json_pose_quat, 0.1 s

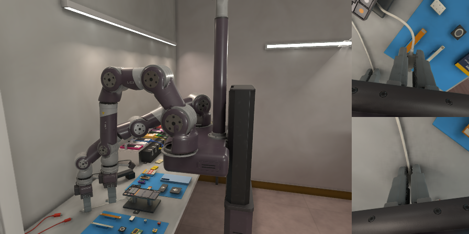R 502 146 812, 0 0 -100, -64 76 0, 10. L 358 167 892, 0 0 -100, -45 89 0, 14. Base. Camera -128 921 1408, 26 -94 -20, -96 -26 -1
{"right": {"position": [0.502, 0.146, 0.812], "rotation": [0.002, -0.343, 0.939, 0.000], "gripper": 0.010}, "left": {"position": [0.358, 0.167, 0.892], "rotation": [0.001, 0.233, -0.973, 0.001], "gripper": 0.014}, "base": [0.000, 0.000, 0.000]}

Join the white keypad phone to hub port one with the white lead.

{"right": {"position": [0.502, 0.145, 0.811], "rotation": [0.003, -0.344, 0.939, -0.002], "gripper": 0.000}, "left": {"position": [0.358, 0.166, 0.892], "rotation": [0.001, 0.233, -0.973, 0.002], "gripper": 0.000}}
